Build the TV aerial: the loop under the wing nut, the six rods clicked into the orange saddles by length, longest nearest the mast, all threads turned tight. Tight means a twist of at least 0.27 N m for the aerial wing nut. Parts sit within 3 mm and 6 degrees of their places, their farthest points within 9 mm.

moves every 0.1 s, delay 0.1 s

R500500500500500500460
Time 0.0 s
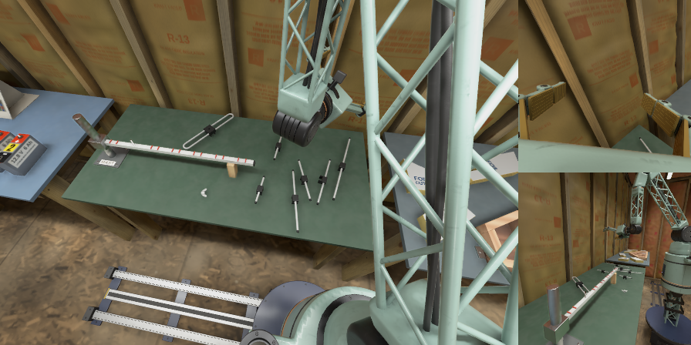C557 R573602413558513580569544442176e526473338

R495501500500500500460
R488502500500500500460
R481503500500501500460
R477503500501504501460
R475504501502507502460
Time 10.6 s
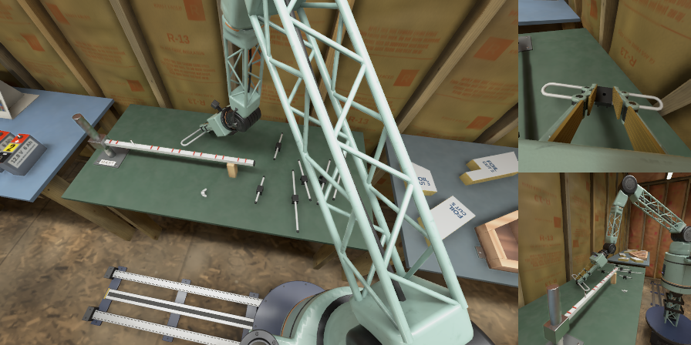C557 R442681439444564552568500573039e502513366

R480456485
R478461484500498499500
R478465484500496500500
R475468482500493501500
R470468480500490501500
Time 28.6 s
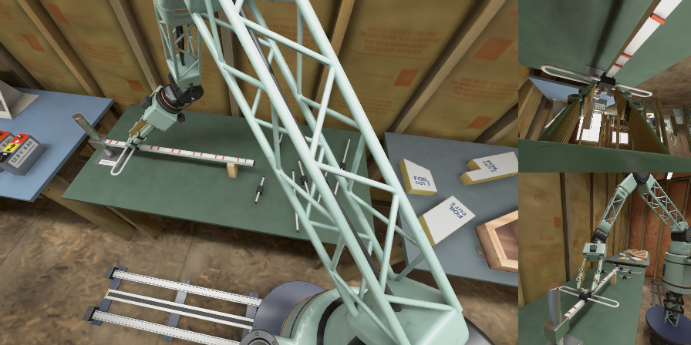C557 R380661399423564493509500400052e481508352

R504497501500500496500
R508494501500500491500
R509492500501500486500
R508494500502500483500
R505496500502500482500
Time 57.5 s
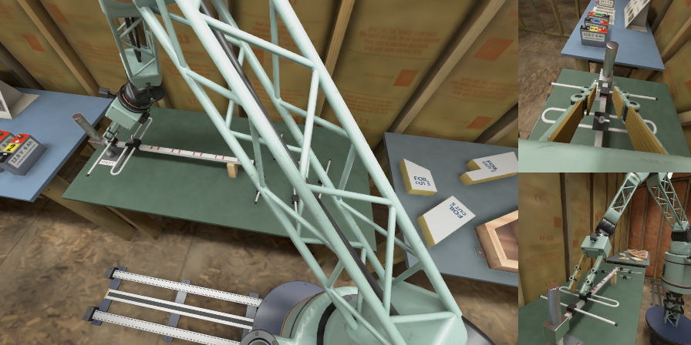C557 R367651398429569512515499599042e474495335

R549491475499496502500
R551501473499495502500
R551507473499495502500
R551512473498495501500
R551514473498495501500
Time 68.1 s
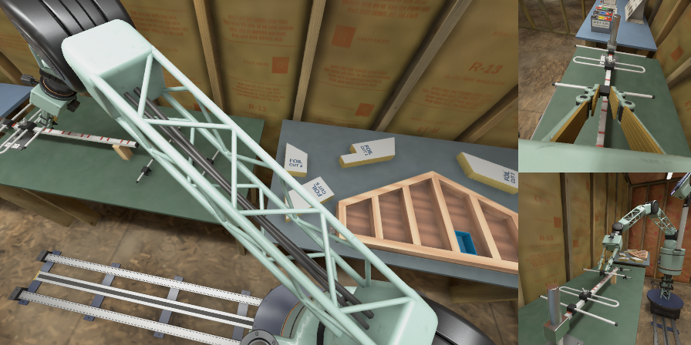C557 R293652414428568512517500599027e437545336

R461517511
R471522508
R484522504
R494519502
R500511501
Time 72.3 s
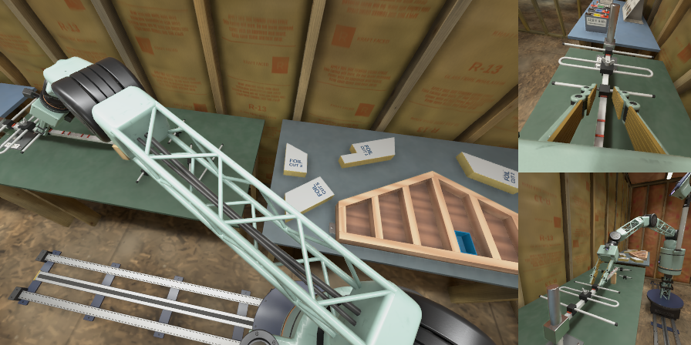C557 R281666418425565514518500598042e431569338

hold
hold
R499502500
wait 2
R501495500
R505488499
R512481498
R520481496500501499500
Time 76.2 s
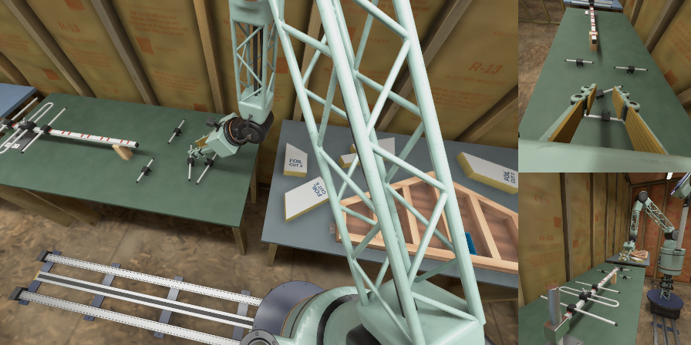C557 R447671391431566529538499593042e509498358

R534527496
R520527498
R507524500
R500517502
R498508501
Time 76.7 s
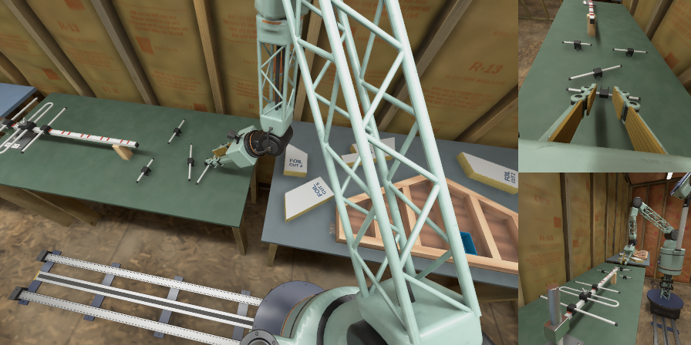C557 R456683390431566528538500593042e514509368

R499503500
hold
hold
R499504500
R497507501
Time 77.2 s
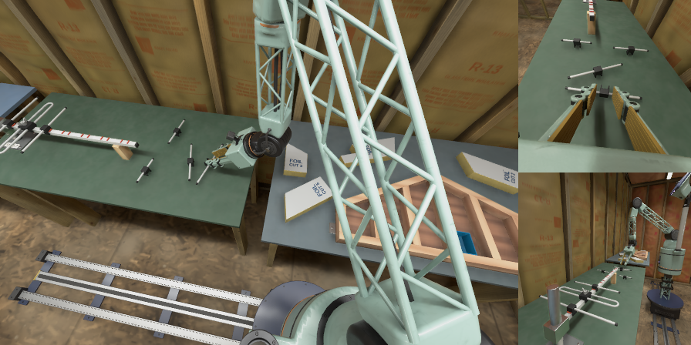C557 R456684390431567528538500593042e513510369

R496512502
R496514503500501500500
R496515503
R496514502
R497510501
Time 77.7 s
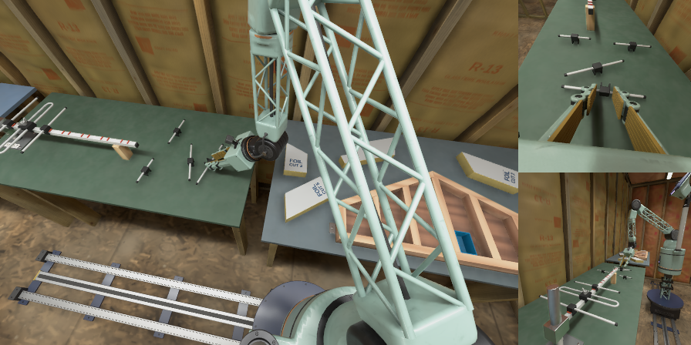C557 R454691391431567528538500592042e510516372

R498506501
R499503500
hold
hold
R500500500500500500460
R500500500500500500460
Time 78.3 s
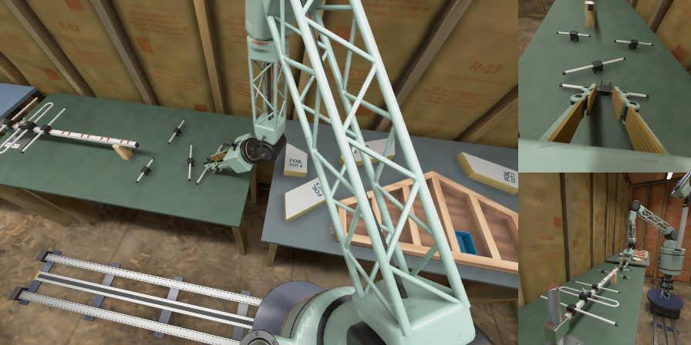C557 R453693392432567529538500592042e509518373

R500500500500500500460
R500500500500500500463
hold
hold
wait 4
R500493500
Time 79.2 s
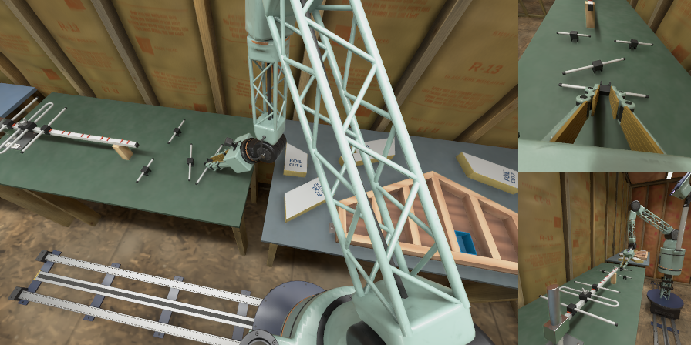C557 R453693392431567529538500592027e509518373

R500485500
R499476500501498499500
R497473501503496498500
R493473501505494497500
R489474502507492497500
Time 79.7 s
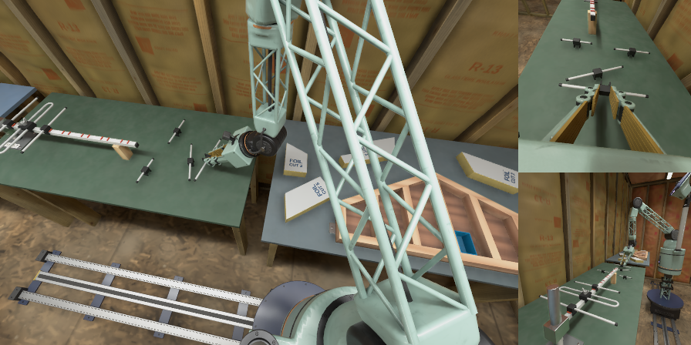C557 R452682392432567528534495594027e510507366

R485476503509490496500
R482477503511488496500
R478477503512487495500
R476478504513486495500
R473479505513486495500
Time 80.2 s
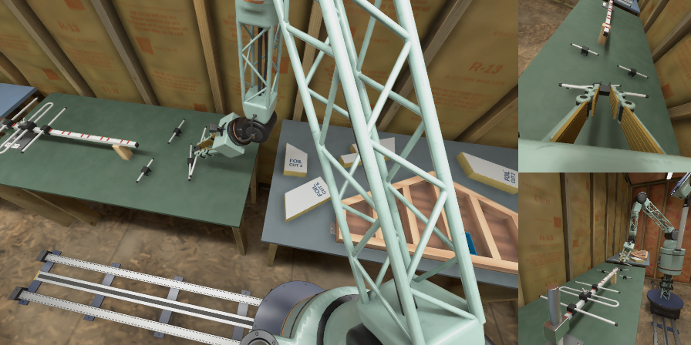C557 R442670393432568527512475596027e507496355

R473482505512487495500
R471483504512487495500
R470485505513486495500
R469486505513486495500
R470487505513486496500
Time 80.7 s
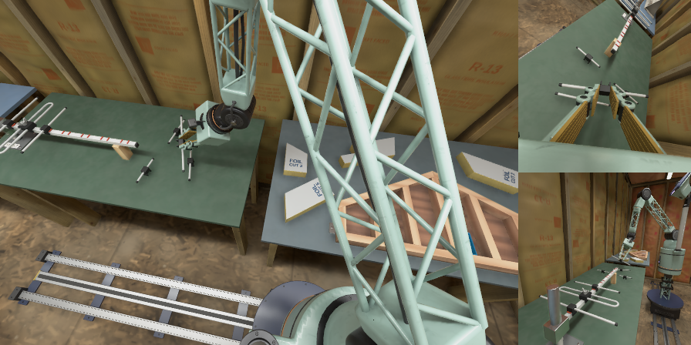C557 R427662396432569524485454588027e500490346

R469487505513486496500
R469489505513486496500
R468489505513486495500
R469489506513486495500
R469489505513486496500
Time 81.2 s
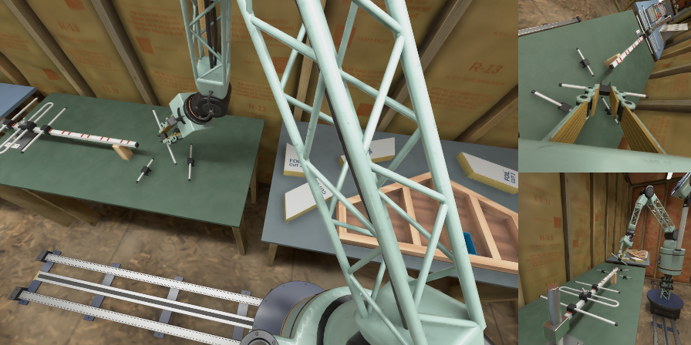C557 R411656398432570522460439568027e493488340

R469490505513486496500
R468490505513486496500
R468490506513487496500
R469490506513487496500
R468490505513486496500
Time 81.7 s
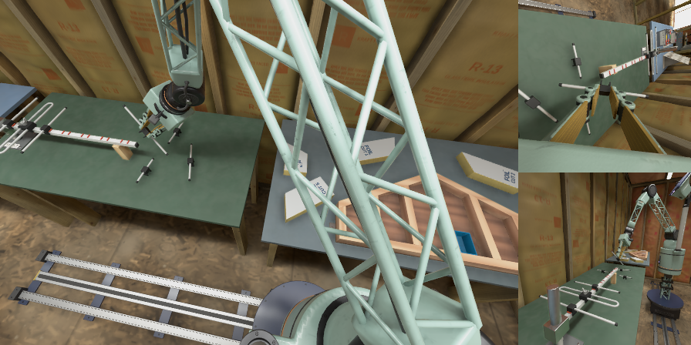C557 R395651401432571521440431540027e486488336

R468491505513486497500
R468491505513486497500
R468492506513486497500
R468492506513486496500
R467494505513486496500
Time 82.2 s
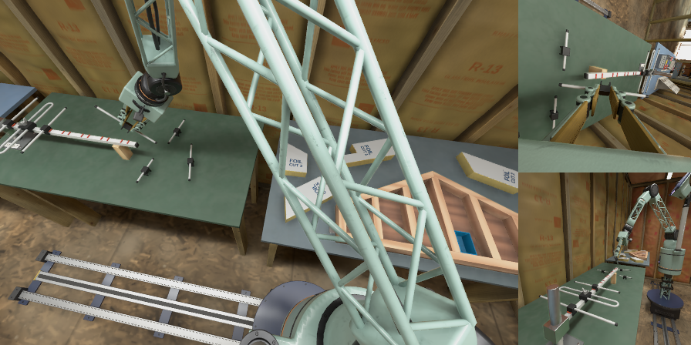C557 R378647404433571519428431507027e479491334

R468493505513486497500
R467495506513486497500
R467497506513486497500
R467498505513486497500
R467498505513486497500
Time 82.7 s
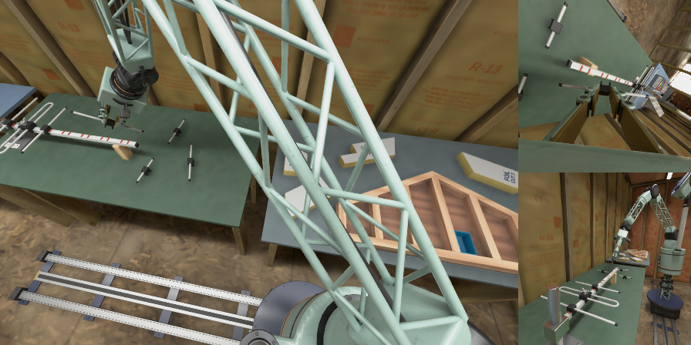C557 R361645406433572517426438473027e471496333

R467498505513486497500
R466500506513486497500
R466500505513485498500
R466501505513485498500
R466501505512486498500
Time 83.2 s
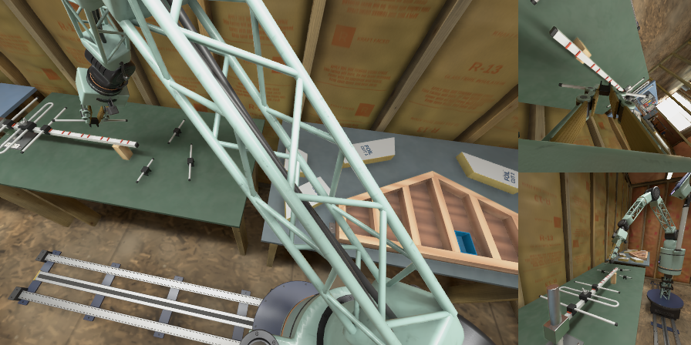C557 R344645409434573516434453441027e462505333

R466501505512486498500
R467502504513486498500
R467503505513486498500
R466503505513486498500
R466503505513485498500
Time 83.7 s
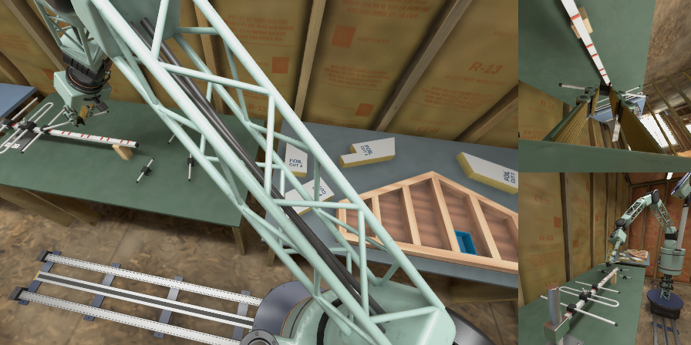C557 R327646411434574514451472418027e453516334

R466505504513485498500
R467505504513486499500
R469507504512487499500
R472508503510488499500
R474510503508490500500
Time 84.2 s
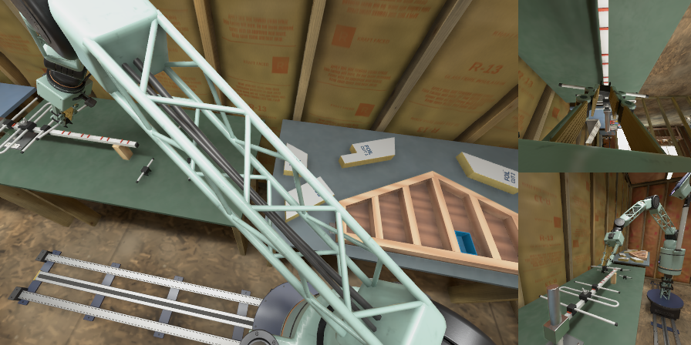C557 R311650413435575512473493404027e445529335

R476514503507493500500
R480518503505495501500
R484520503504497501500
R492519502
R497515500
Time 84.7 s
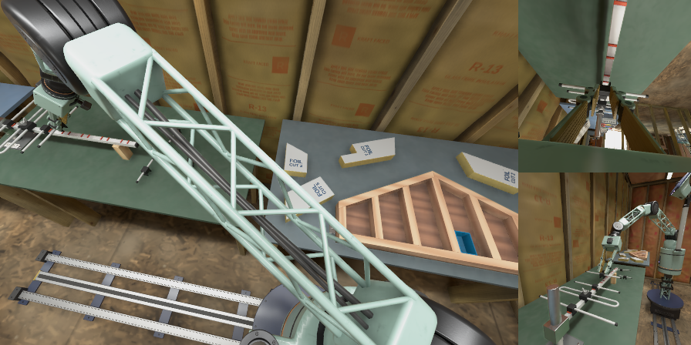C557 R302658414435575512482500402027e439542336

R500509500
hold
hold
hold
hold
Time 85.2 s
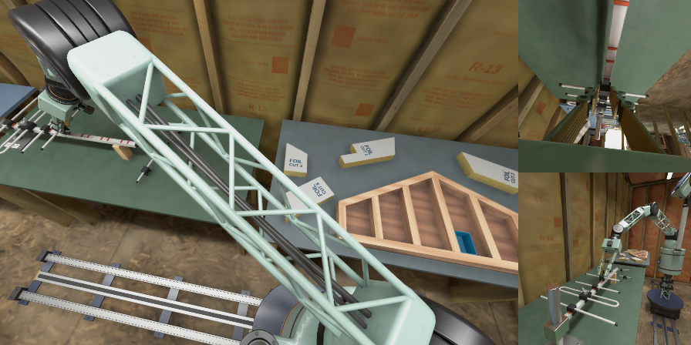C557 R302661414434574513482500402027e438544337

R500502499499499500500
R500504499
R500507499
R500508500
R500509500
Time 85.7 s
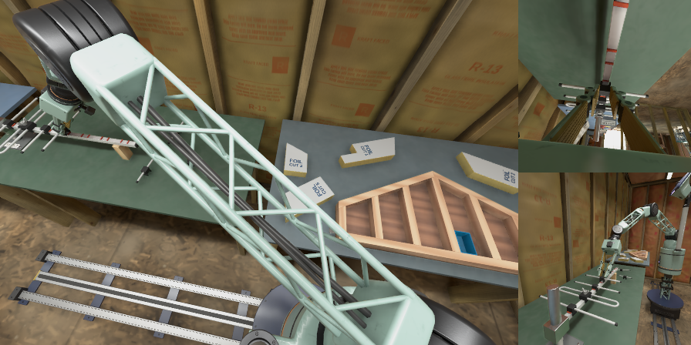C557 R302663414434574511483500402027e438545337

R500509500
R501511500
R501513500
R500518500500500499500
R500522500
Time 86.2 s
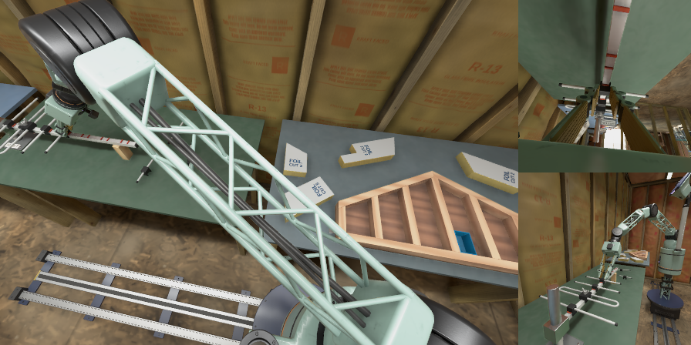C557 R302666414432573512483500402027e438547338

R500525500
R500527500
hold
hold
R499518499
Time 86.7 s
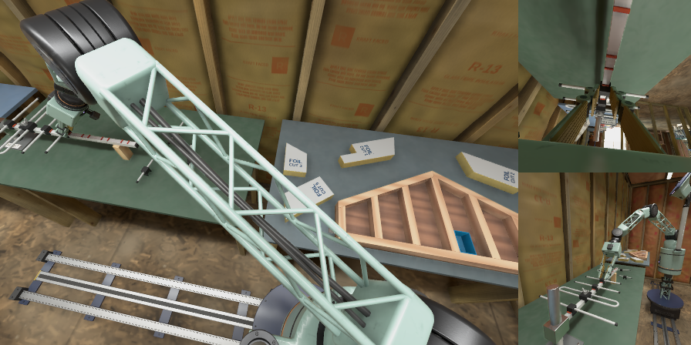C557 R302666415432572512482500402027e437547339

R499509500
R500503500
R500497500
R500496500
hold
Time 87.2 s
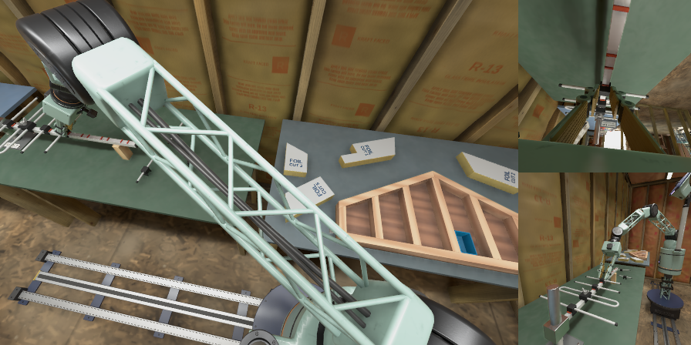C557 R302665414434575512482500402027e438546337

hold
R500498500500500500515
R500500500
hold
hold
hold
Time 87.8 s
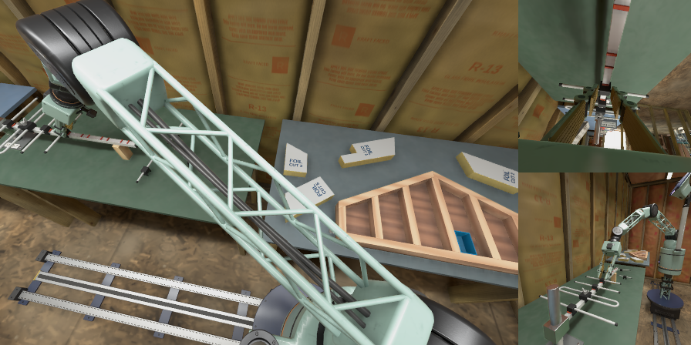C557 R302665414434575512482500402042e438547337

hold
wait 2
R502494500
R505486499499500500500
R508478499498501500500
R511477499497503501500
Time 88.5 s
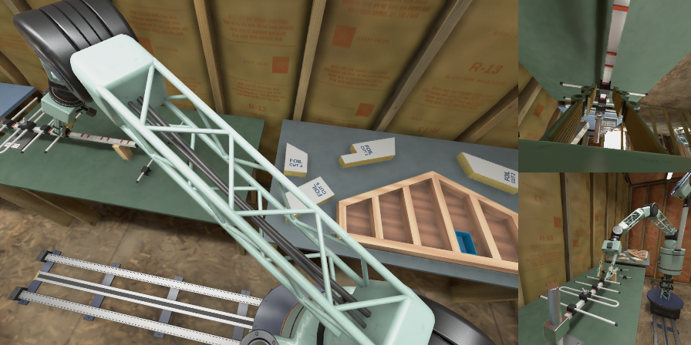C557 R303662414434574511482499402042e439542337

R516478498494505501500
R522481496490507500500
R527484496487509500500
R531488496485511500500
R534492495484512500500
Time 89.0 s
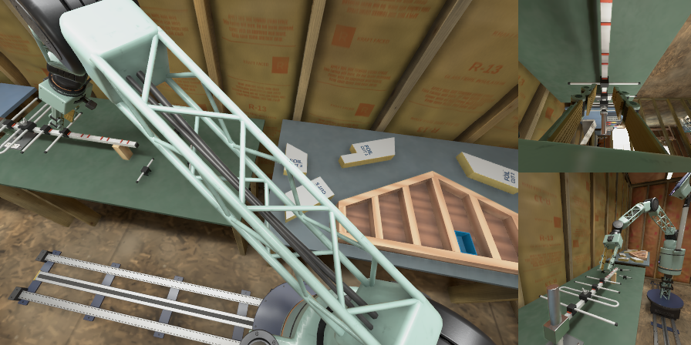C557 R314652412434575509470485406042e447528337

R534495495484512499500
R535498495484512499500
R534499495484512499500
R535500495484512499500
R534501496484512499500
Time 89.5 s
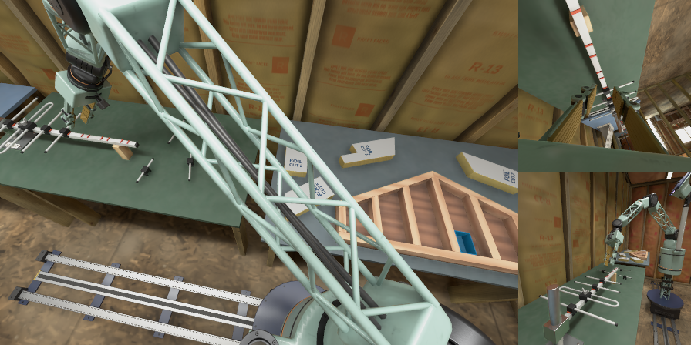C557 R331650410435576504450461422042e456517339

R534501495484512499500
R534502496484512499500
R534501495484512499500
R533502495484512499500
R533502496484512499500
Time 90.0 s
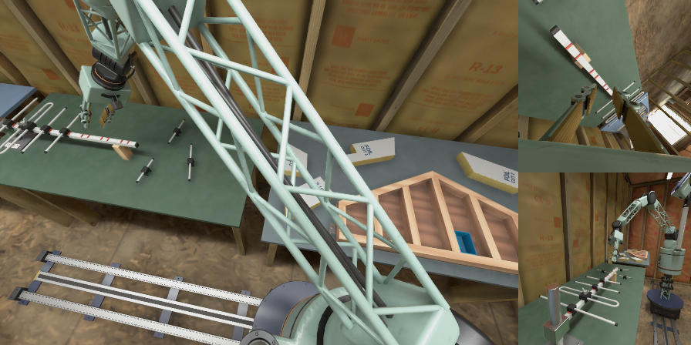C557 R347650408435576499437445446042e464512341

R534502496484512499500
R534504495484513498500
R533503495485513499500
R532503495485513499500
R532504496485512499500
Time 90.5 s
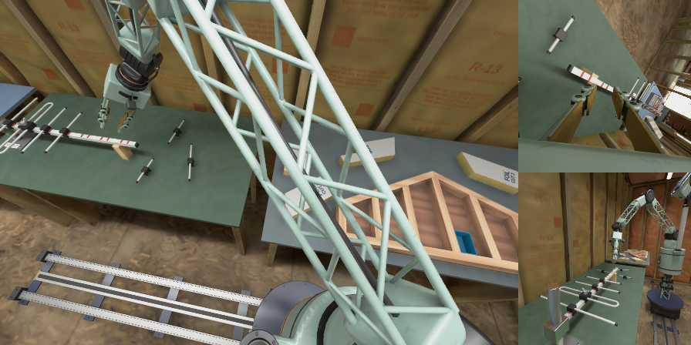C557 R366651405434575494427434481042e475505344

R532505496485512499500
R532505496485513499500
R531504496485513499500
R531505496485513499500
R531507496485513499500
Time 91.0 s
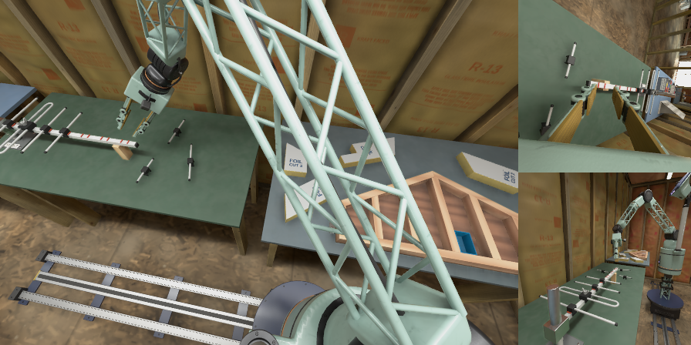C557 R380653404433573492426434513042e482502347

R531507496485512499500
R530507496485512499500
R531508496485513499500
R530509496485513499500
R529509496486513500500
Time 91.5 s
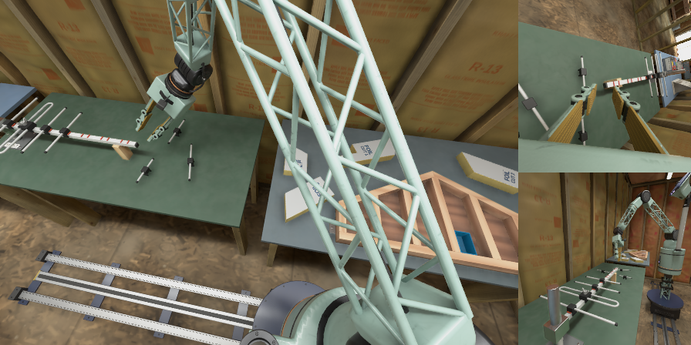C557 R398657401430571489435443550042e492500352

R529510496486513500500
R529509495486513499500
R528510496486513499500
R528510496485513499500
R528512496485513500500
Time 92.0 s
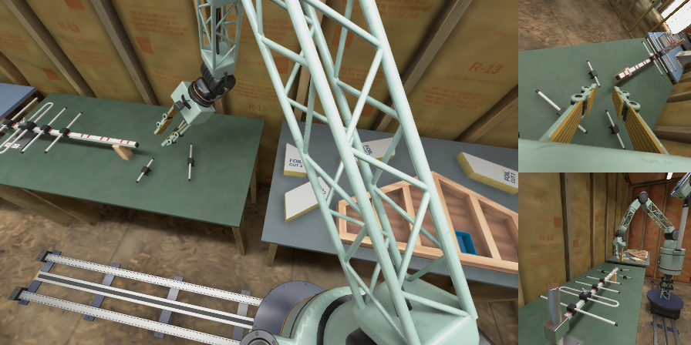C557 R411661400428569490449457574042e498501356

R528512496486513500500
R527513496486513500500
R526513497486513500500
R524515496486512500500
R523515496487511500500
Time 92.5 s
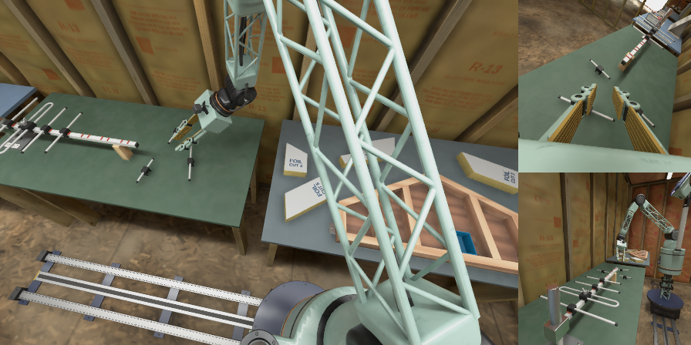C557 R427668398425565491472481594042e508505363

R520517496488510499500
R517518497490508499500
R511521497493505499500
R507522497495503499500
R502520498497501499500
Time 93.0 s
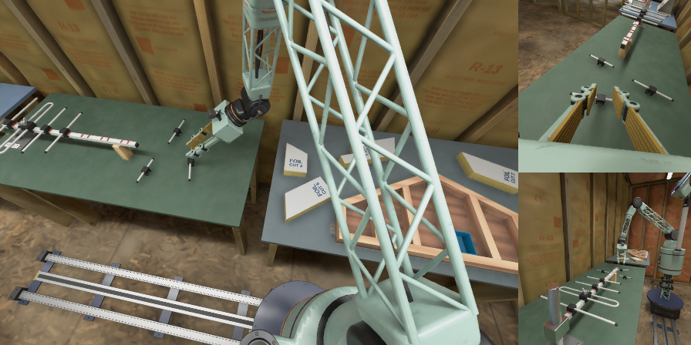C557 R435676396424564491486497599042e512510368

R498515499498500499500
R498509499
R499504500
hold
hold
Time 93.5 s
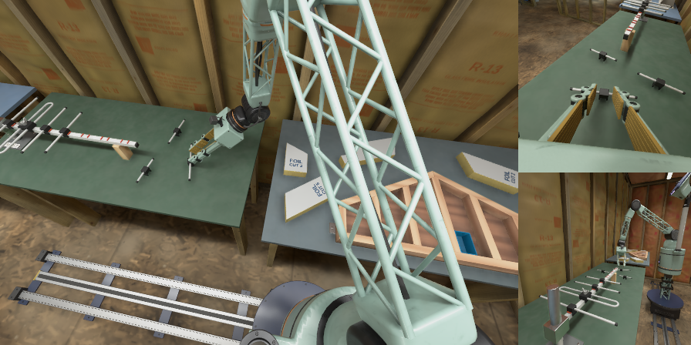C557 R435683395424564489487501599042e510516372

hold
hold
R500499500
hold
R500499500
hold
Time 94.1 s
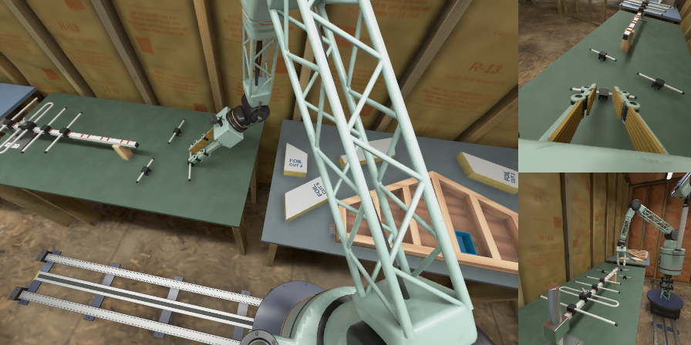C557 R435683395424564490487500599042e510515371

hold
R498505500
R496511499
R495516499
R495515499501501501500
R496512499
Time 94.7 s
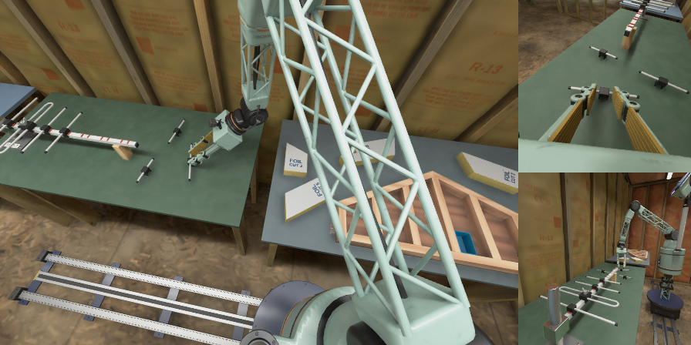C557 R433688395424564490487500599042e508520373

R497508499
R499504500
hold
hold
R500500499500500499460
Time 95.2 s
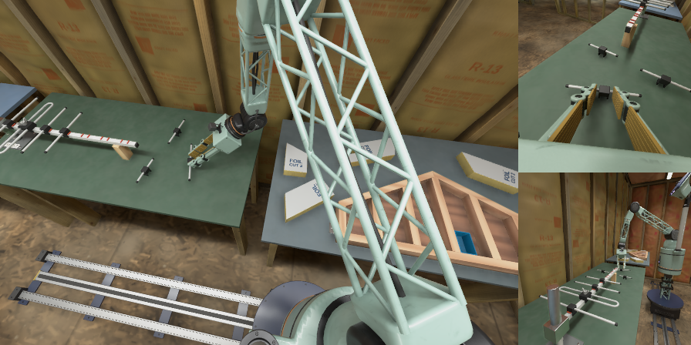C557 R432690395424564491487500599042e507522374

R500500500500500499460
R499500500500500500460
R500500500500500500467
hold
hold
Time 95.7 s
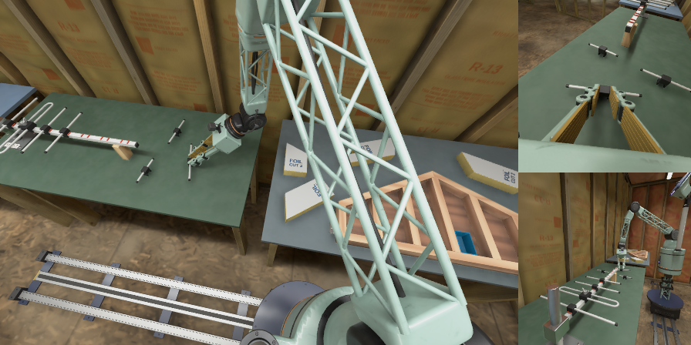C557 R432690395424564491487500599027e507522374

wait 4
R500492500
R499483500501500501500
R495471500502500500500
R489464502502501499500
R478459503501502498500
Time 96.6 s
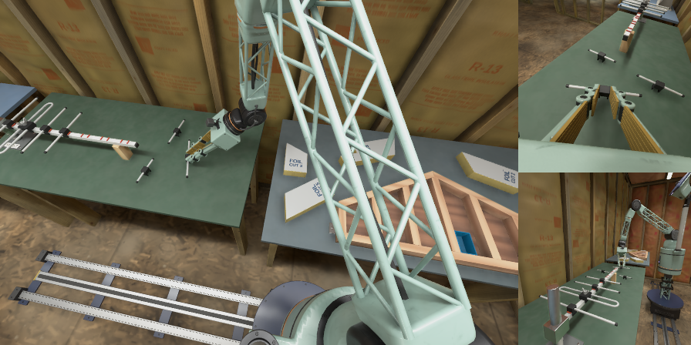C557 R430680395424565493488497599027e507513368

R468458505501503498500
R458462505502503498500
R453466506502503499500
R449470507502503500500
R448474508502503500500
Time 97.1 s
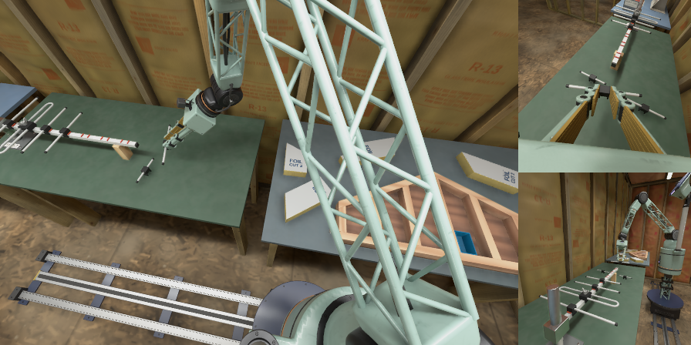C557 R409661398426568497492496600027e497499353

R445478508502504500500
R444482508501505501500
R443486509501505502500
R443488510501505502500
R443490509501506502500
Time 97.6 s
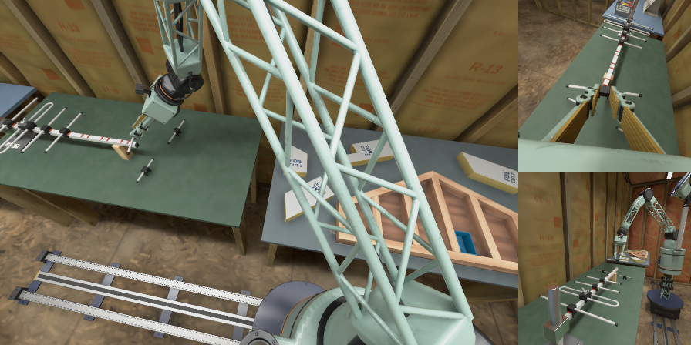C557 R381652402427568502498496600027e482498344

R442492509501507502500
R442494509501507503500
R442497509500507503500
R442501509500507503500
R442505509500507504500
